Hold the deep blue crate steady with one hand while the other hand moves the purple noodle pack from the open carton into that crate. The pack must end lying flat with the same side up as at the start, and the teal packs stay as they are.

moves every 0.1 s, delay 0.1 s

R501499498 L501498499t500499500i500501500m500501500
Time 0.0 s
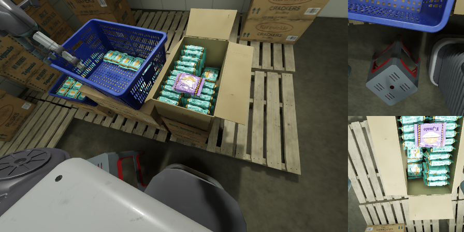C566 R521515320500600500407500537126t500425646i512574647m488574647e578484247 L405552322500600500593500463126t500575645i512426647m488426647e363499237

R497501498501502499500t500501500i500499500m500499500 L505498502500498500500
R491505497503504499500t500511504i500492503m500492503 L512497508500496500500t500490504i500508503m500508503
R482511496506508498500t500502500i500498500m500498500 L523495516500492500500t500497500i500503500m500503500
R473517495509512496500t500503499i500496499m500496499e493500503 L533493523500487500500t500496501i500503501m500503501
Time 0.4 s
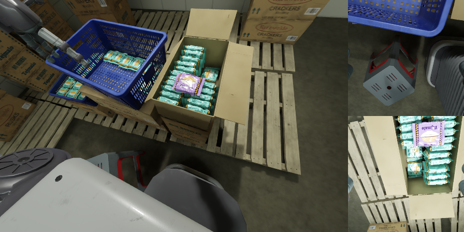C566 R517518320502600504410500544121t500431648i512569648m488569648e577483246 L410552327500600499595500470121t500569648i512431648m488431648e364497244

R466522493511513496500e491503506 L540493526501484500500t500489502i500508502m500508502e523478540
R461526491513513497500t500502499i500497499m500497499e492508511 L545493526501483500500t500501499i500500499m500500499e530475539
R460528489514512498500t500508500i500496500m500496500e493515518 L547494522501483500500t500500498i500504498m500504498e528482540
R459529489515510500500t500505500i500495500m500495500e490513516 L548495519501482499500t500502497i500500498m500500498e525489540
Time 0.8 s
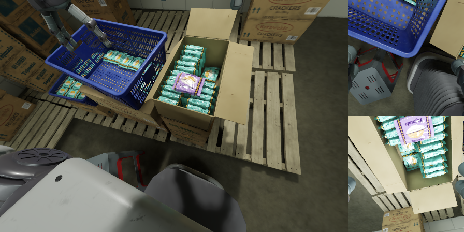C566 R503528317510598519419496558118t500431646i512567647m488567647e575484248 L426549337499600499600501491114t500565648i512434648m488434648e372489256

R458532488515509502500t500508500i500495500m500495500e487512515 L548497517501481499500i500502499m500502499e523496540
R458533487515507504500t500507500i500495500m500495500e485512514 L547498513501481500500t500496500i500504500m500504500e522501540
R459533489515505506500t500508500i500491500m500491500 L545500509501482500500t500496501i500503501m500503501e523500534
R460532489514503507500t500507500i500495500m500495500 L544501506501482499500t500485503i500511502m500511502e523501531
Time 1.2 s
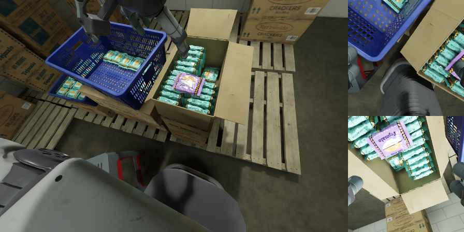C566 R484542313510591539427480565102t500441646i512561647m488561647e569489255 L447549344499600500598501519110t500565646i512437647m488437647e382486273

R460534488514501509500t500506500i500491500m500491500 L544503502500481499500t500499500i500501500m500501500e522503530
R462535490513499512500t500505500i500495500m500495500 L541505499500481499500t500495500i500504500m500504500e521504528
R464535492511498514500t500505500i500495500m500495500 L539507497501482499500t500485500i500513500m500513500e520505525
R466532493509496515500t500506500i500495500m500495500 L537509494501482500500t500499500i500501500m500501500e519506523
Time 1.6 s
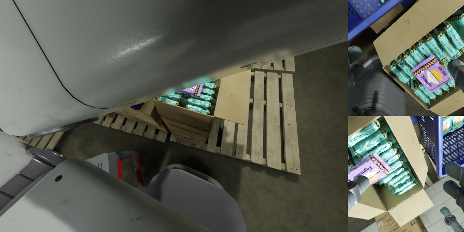C566 R466558310497582557433456560087t500448646i512552647m488552647e561490257 L466552346500600500589500546098t500558647i512442648m488442648e392487285

R478521495505496511500t500500499i500495500m500495500e498515511 L526507494500486500500t500507499i500494499m500494499e514506517
R492508497502498505500t500500499i500495500m500495500e502510507 L512501496t500512498
R500499499t500501500 L502498498t500507498
Rt500503500
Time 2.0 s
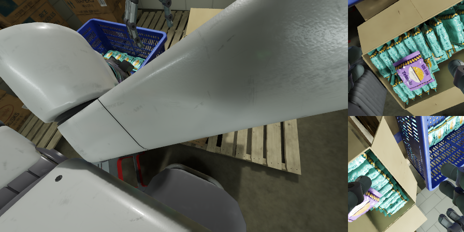C566 R457566308485577562437445554079t500450645i512547647m488547647e558494260 L474554344500600500580500559104t500561646i512440647m488440647e397488290

Rt500507500i500494500m500494500
Rt500501500i500499500m500499500
Rt500505500i500495500m500495500
R502498499t500498500i500502500m500502500 L501497498
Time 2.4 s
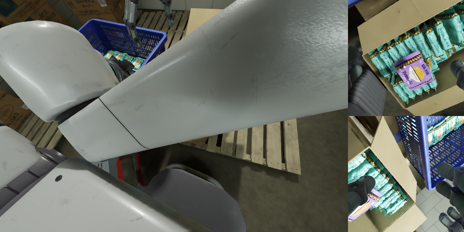C566 R458566308485577562437445554072t500455645i512544647m488544647e558494260 L474554345500600500581500559105t500562645i512439647m488439647e397488291

R502497498
Ri500503500m500503500
hold
hold
R495505500500499503500t500504500i500497500m500497500 L504502496500497500500
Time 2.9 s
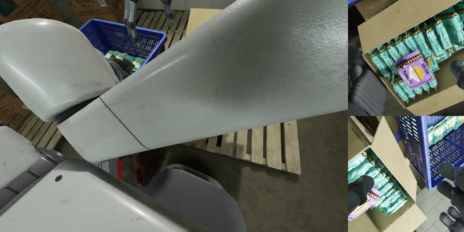C566 R458565308485577562437445554075t500453645i512545647m488545647e559494260 L475554344500600500581500559105t500562645i512439647m488439647e397488291

R488512502500497506500t500507500i500495500m500495500 L509505492500493500500e504504507
R482520503500494510500t500502500i500498500m500498500 L515510488500489500500e504509512
R478525504500493513500t500503500i500498500m500498500 L518514485500485500500e504512515
R477527503500492515500t500516498i500488499m500488499 L519517483501484500500e506511515
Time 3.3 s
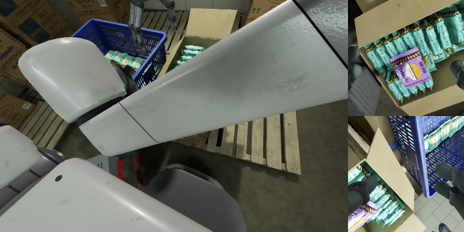C566 R453571309476576561439439551067t500458645i512542647m488542647e559499263 L478557342500600500574500567106t500562645i512439647m488439647e398489293

R477526502500492516500t500502500i500498500m500498500 L519518482501483500500e508509514
R480523502499491516500t500508499i500493499m500493499 L518519482500483500500e510508513
R483519502499491516500t500494501i500503500m500503500 L517519483500484499500e509510513
R488515503500493514500 L514518485500485499500e508510512
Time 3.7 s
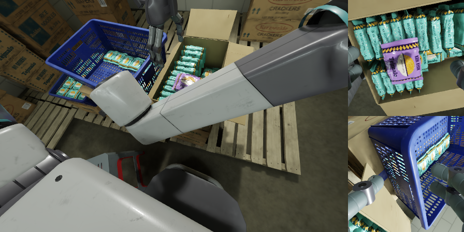C566 R441584311449567555450426544054t500465645i512536646m488536646e563519272 L487567334500600500552500585106t500562645i512439647m488439647e401494299

R492510503500494511500 L510514488500487500500e508506509
R494505502500495509500t500497500 L507510489500491500500
R497502502500497506500 L505506493500495500500
L503503496500497500500
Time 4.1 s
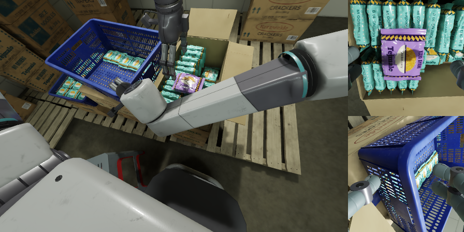C566 R437588312435558550459419541061t500460646i512538646m488538646e567531274 L491573329500600500537500593106t500562645i512439647m488439647e403495301

hold
R500499499
hold
L500498499
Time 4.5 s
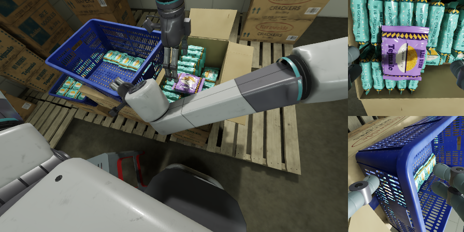C566 R437588313434557549459418541062t500460645i512539646m488539646e568532274 L492574329500600500536500593106t500562645i512439647m488439647e403495301

hold
R500498498
L500497498
R500498498
hold
